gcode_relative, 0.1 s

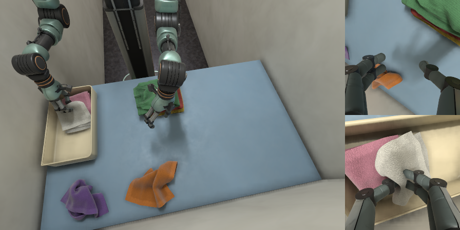R 439 -262 88, 24 4 -97, 97 -1 24, 3, tips 0 -11 144, 12 8 145, -12 10 146. L 556 154 153, 20 -24 -95, -54 78 -31, 61, tips 0 39 146, 12 -38 147, -12 -38 147. Base. Camera 807 190 760, -40 3 -92, 8 100 0

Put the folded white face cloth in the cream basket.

T1 G91 G1 X-1.9 Y-0.4 Z5.8 A-0.2 B0.6 C-0.1 S0.0
